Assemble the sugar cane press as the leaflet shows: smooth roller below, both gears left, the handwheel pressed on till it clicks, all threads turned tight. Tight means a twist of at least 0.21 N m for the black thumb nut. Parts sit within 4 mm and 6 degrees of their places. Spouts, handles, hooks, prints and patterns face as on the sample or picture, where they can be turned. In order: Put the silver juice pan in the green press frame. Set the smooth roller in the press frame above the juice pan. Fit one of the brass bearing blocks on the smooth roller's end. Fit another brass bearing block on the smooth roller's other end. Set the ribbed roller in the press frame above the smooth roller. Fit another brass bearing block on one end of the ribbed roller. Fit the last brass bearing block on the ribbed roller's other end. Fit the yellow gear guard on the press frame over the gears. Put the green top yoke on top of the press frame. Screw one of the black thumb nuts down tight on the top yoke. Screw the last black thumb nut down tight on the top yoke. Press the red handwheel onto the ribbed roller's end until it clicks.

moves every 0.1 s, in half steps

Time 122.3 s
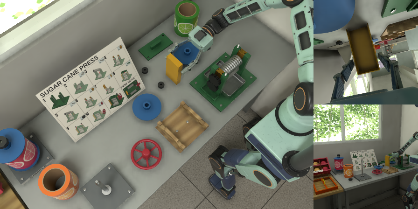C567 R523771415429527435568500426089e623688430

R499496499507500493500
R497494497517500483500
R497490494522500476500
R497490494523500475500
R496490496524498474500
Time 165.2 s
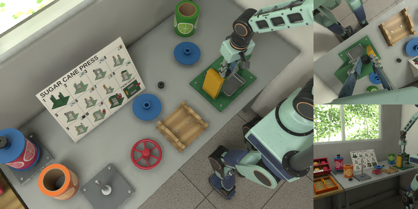C567 R571746392500600501406500465030e618616349

R499500501503606500500
R499500501503606500500
R499500501501606501500
R499500501501606501500
R500500500501606501500
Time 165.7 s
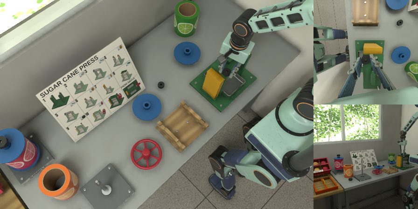C567 R571746392500600501421499561030e618616349

R500500500501606501500
R500500500501606501500
R500500500501606501500
R500500500501604501500
R500500500503590500500
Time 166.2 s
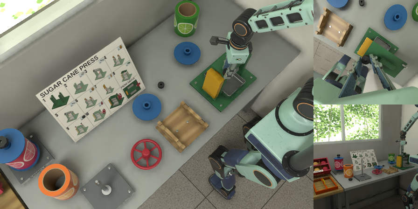C567 R571746392500600500499500600030e618616349

R500500500503548500500
R500500500503514500500
hold
hold
R500500500503500500510
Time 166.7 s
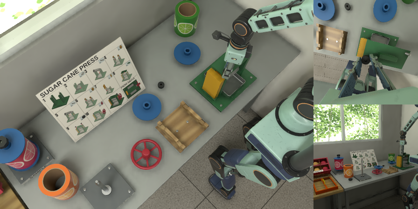C567 R571746392500600500530500595030e618616349

hold
hold
hold
R500500500500482500500
R500500500500442500500
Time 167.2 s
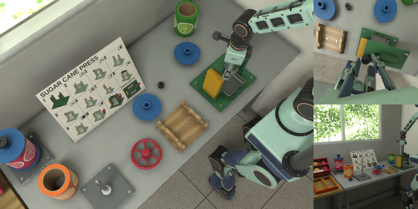C567 R571746392500600501525499597040e618616349

R500500500500408500500
R500500500500396500500
R500500500501396499500
R500500500501396499500
R500500500499394499500
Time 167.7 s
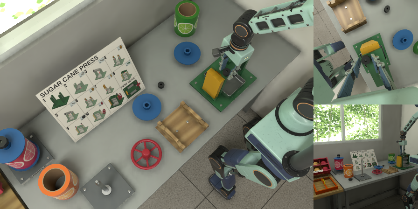C567 R571746392499600502436498577040e618616348

R501500501499394499500
R500500500500394500500
R500500500501394499500
R500500500500394497500
R500500500499396499500
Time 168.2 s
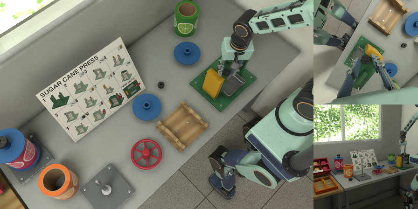C567 R571746392500600502401500487040e618616349

R500500500500394500500
R500500500500394500500
R500500500500396497500
R499500501500394497500
R500500500500394500500
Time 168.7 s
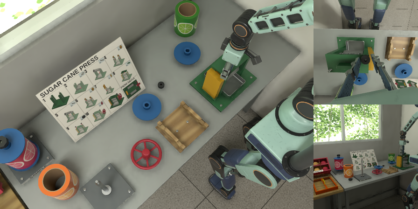C567 R571746392500600501449501414040e618616349

R500500500500394500500
R500500500500394500500
R500500500500396497500
R500500500500394497500
R500500500500394500500
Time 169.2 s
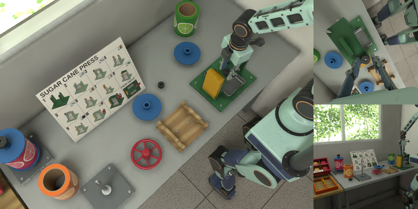C567 R571746392500600501554501416040e618616349

R500500500500394500500
R500500500500394500500
R500500500500394500500
R500500500501396499500
R500500500501410499500
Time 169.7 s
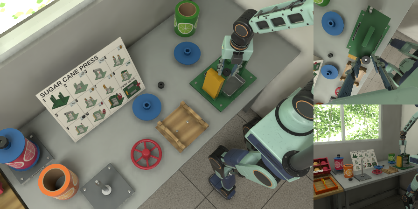C567 R571747392499600502600501501040e619616349

R500500500499452499500
hold
R500500500500498500500
R500500500501500501484
hold
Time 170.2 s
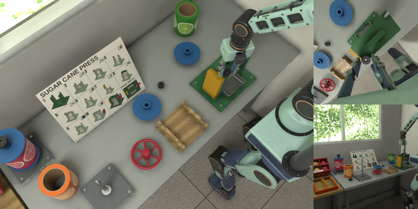C567 R571747392499600501597500522040e619616349

hold
hold
hold
hold
R500500500500516500494
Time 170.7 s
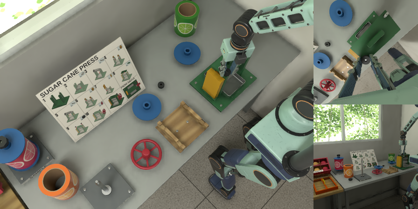C567 R571747392499600502598500522029e619616349

R500500500500558500500
R500500500500592500500
R500500500500602500500
R499500499499604501500
R499500499500606503500
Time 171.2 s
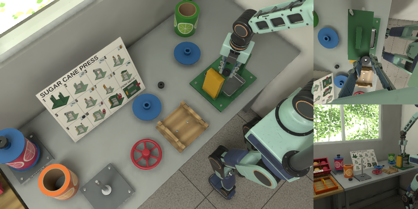C567 R571747392500600502589501455029e618616349

R499500499500608503500
R500500500500608503500
R500500500501606501500
R500500500501606501500
R499500501503606503500
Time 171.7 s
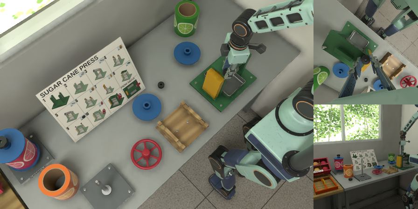C567 R571747392500600501509501400029e618616349

R499500501503606503500
R499500501503606503500
R499500501503606503500
R499500501504606501500
R499500501503606500500
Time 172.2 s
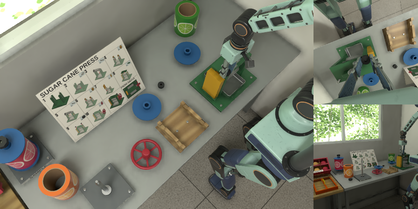C567 R571747392500600500415500447029e618616349

R499500501503606500500
R499500501503604500500
R499500501503606500500
R499500501503606500500
R499500501501606501500
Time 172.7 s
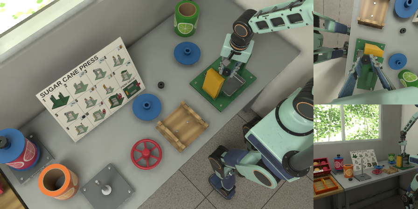C567 R571747392499600501410499544029e618616349

R499500501501606501500
R500500500501606501500
R500500500501606501500
R500500500501606501500
R500500500501606501500
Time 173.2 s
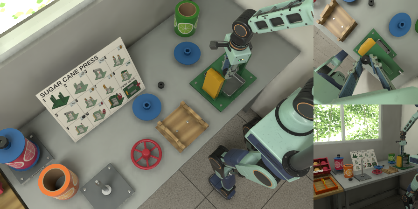C567 R571747392500600501478499598029e618616349

R500500500501590501500
R500500500501548501500
hold
hold
R500500500501500501511
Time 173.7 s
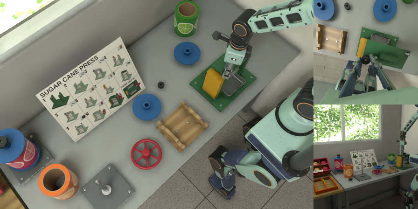C567 R571747392500600501530499595029e618616349

hold
hold
hold
R500498500500496500500
R499498499500464500500
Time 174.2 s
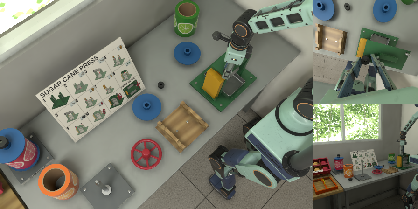C567 R571747392500600501529499596039e618616349

R500498497500424500500
R501500499500402500500
R501500501501398499500
R500500500501398499500
R500500500499396499500
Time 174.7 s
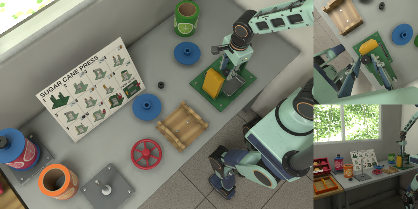C567 R571747392499600502455498589040e618616349

R500500500499396499500
R499500501500398500500
R500500500500398500500
R500500500500398497500
R500500500500396497500
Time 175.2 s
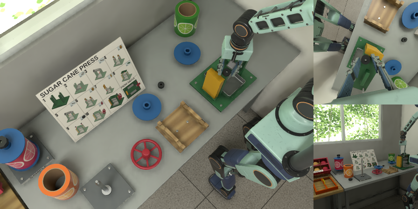C567 R571747392499600501401499512040e618616349

R500500500500396500500
R500500500500398500500
R500500500500396500500
R500500500500398497500
R500500500500398497500
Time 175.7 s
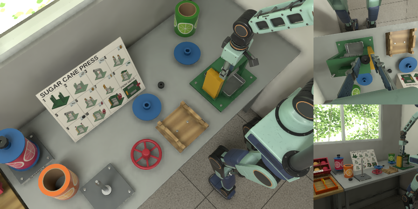C567 R571747392499600501435501424040e618616349

R500500500500398500500
R500500500500398500500
R500500500500396500500
R500500500500396497500
R500500500500398497500
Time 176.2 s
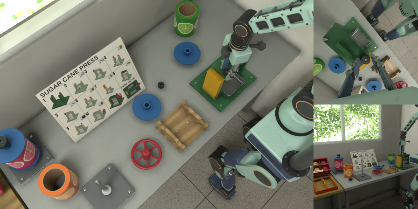C567 R571747392499600501528502404040e618616349

R500500500500398500500
R500500500500398500500
R500500500500398500500
R500500500500432500500
R500500500500474500500
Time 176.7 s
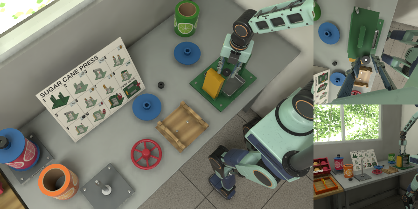C567 R571747392499600501594501465040e618616349

hold
R500500500500500500484
hold
hold
hold
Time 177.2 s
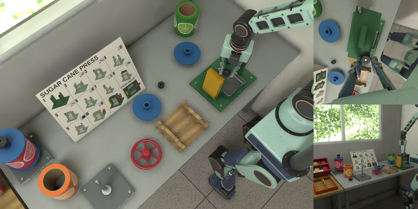C567 R571747392499600501596501470030e618616349

R499500501500504500500
R499500501500536500494
R499500501500576500500
R500500500500598500500
R500500500500602500500
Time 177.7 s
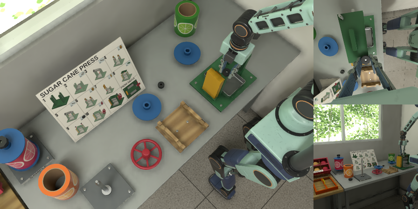C567 R571747392500600501577501436029e618616349

R500500500501602501500
R500500500501604501500
R500500500501604501500
R500500500501604501500
R500500500501602501500
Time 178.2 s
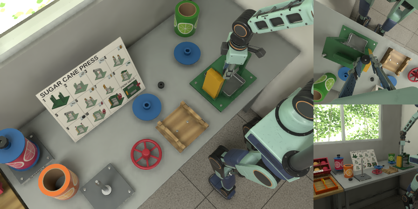C567 R571747392500600501480501402029e618616350

R500500500501602501500
R500500500501604501500
R500500500503604503500
R500500500503602503500
R500500500501602501500
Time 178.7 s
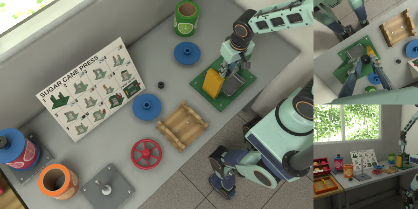C567 R571747392499600501408500462029e618616349

R500500500500602500500
R500500500500604500500
R500500500501604501500
R500500500501604501500
R500500500501602501500
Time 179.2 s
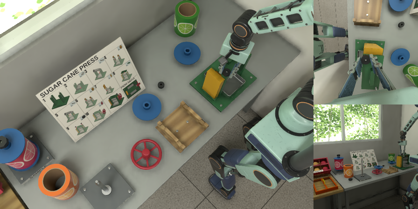C567 R571747392500600501417499556029e618616349

R500500500501602501500
R500500500501604501500
R500500500501602501500
R500500500503606503500
R500500500500466500500
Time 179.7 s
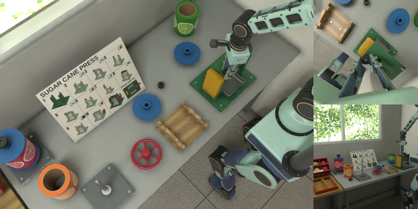C567 R571747392500600502498498600029e618616349

hold
hold
hold
hold
R500498500499526499500
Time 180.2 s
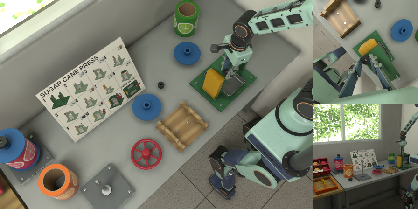C567 R571747392499600502464498593028e618616349

R500498500499554499500
R500498500499566499500
R500498500499564499500
R500498500499542499500
hold
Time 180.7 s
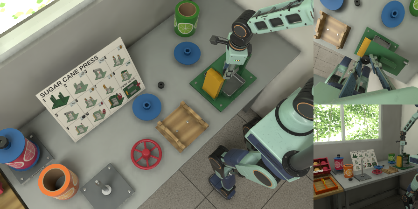C567 R571747392501600501508499600028e617616349

hold
hold
hold
hold
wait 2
R501496499500504500511
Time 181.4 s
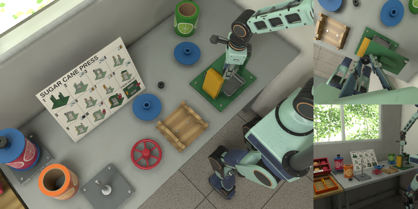C567 R571747392501600501511499599028e617616350

hold
hold
R501500501
R499484501500498500500
R499454501500496500500
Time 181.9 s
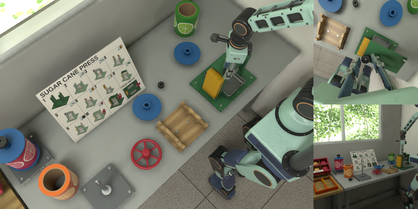C567 R571745392501600501511499599039e618616349

R480452503500488500500
R445480509500478500500
R418510516500472500507
R409526518499470501500
R406532516499470501500
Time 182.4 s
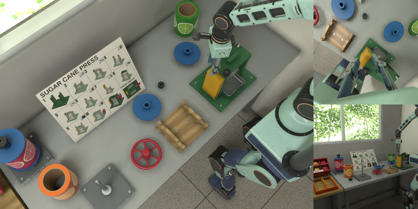C567 R553743395500600501488499599046e611617353

R406534515500472500500
R406534518501472501500
R408534517500472503500
R408534517500474503500
R408536517500472503500
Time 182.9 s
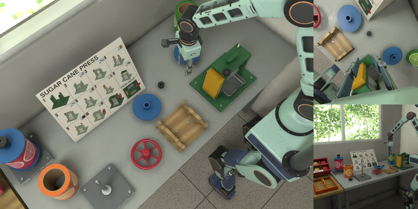C567 R527752400501600500463500593046e589627366

R412544516500470503500
R421554516500470503500
R432568513500468503500
R443580510500466503500
R460588508500468503500
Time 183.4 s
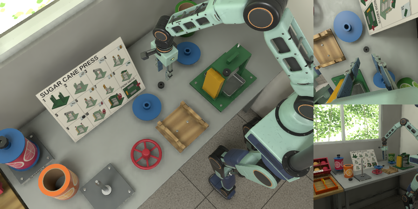C567 R508770403501600500436501577046e571643376

R479588504501470501500
R490568501501478501500
R497534500
hold
R501498501500500503500
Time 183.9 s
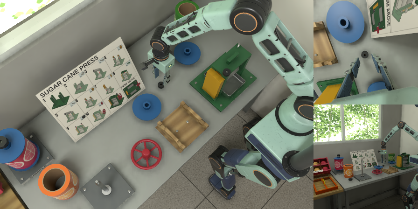C567 R506782404500600500427500568046e565652380

hold
hold
hold
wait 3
R501524496501498499500e493514507
R500548492
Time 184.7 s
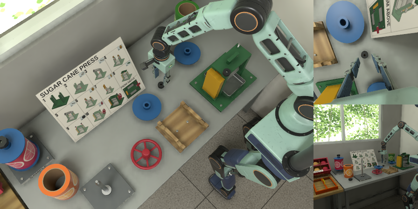C567 R506784404500600500427500568046e565653381

R500554494500498500500
R500542497500498500500
R500526500
R500512500
R500504500
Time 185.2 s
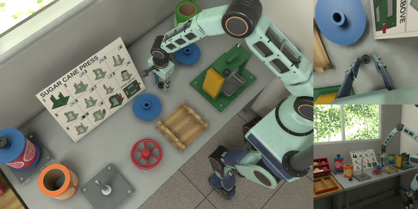C567 R506793403500600500426500567046e561659382

hold
R500500500500500500474
hold
hold
hold
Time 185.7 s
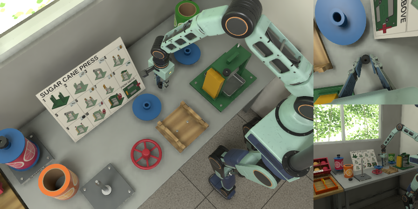C567 R506794403500600500426500567030e561659382

hold
hold
R500494500500498500500
R501464501500492500500
R508430503500484500500
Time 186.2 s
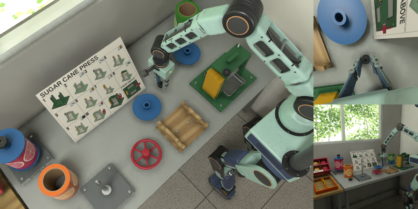C567 R506791403500600500424500565029e563657382

R530412510500474500500
R552414516499466499500
R570422524499466499500
R583436528499468499500
R590444530499468499500
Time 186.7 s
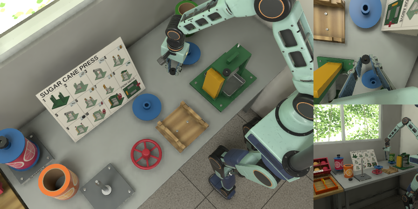C567 R522769408500600501409499541029e581639381

R590444530499468499500
R590444530499468499500e582458498
R589444531499468499500
R590444533499468499500
R587444530499468499500
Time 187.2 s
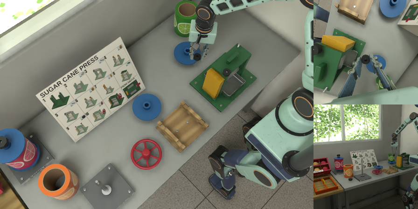C567 R547753416500600501401499511029e603627379

R587444530499468499500
R591444531499468499500
R590444530499468499500
R589444531500466500500
R584456530501466499500
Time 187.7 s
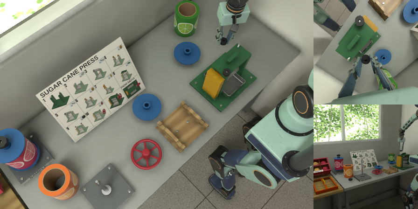C567 R572737425499600500402499480029e618620367

R579474527500466497500
R558510519499466499500
R531542512499470499500
R514538506501480499500
hold
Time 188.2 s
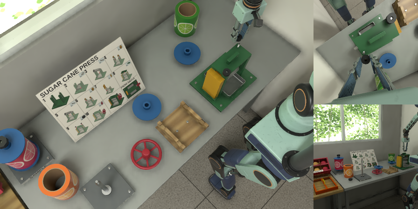C567 R585740429500600500411500455029e622619368

hold
hold
hold
hold
R500500497
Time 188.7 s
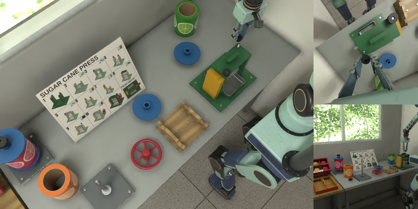C567 R585740429500600501411500454029e622619367

R503502494
R506502492
R507502490
R506502492
R506502492
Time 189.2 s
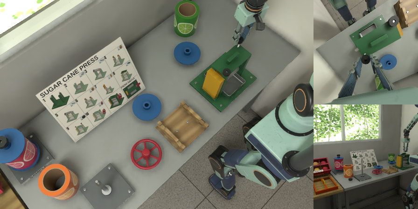C567 R586741427500600501411500454029e622619366

R506504492
R504506496
R501508499
R500510500
R500512500
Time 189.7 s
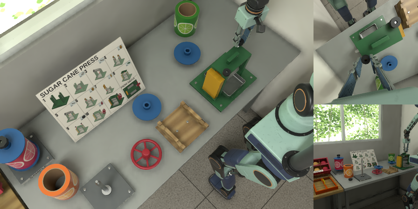C567 R587743426500600501411500454029e622619366

R500512500
R500512500
R500510500
R500508500
hold
